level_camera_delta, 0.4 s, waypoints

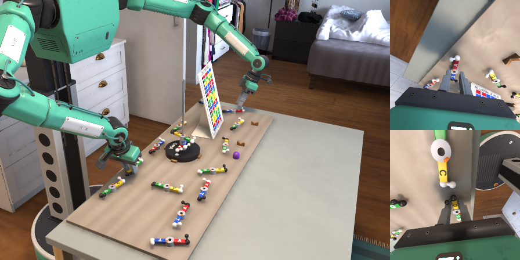R -208 742 1067, 15 93 34, -92 0 40, 21. L 231 705 1587, -37 93 -4, 11 0 -99, 21. Base. Camera 770, 1 48 88, 100 -3 0

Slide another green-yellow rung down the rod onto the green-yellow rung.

R500499500500500500479 L500500500 B500500500
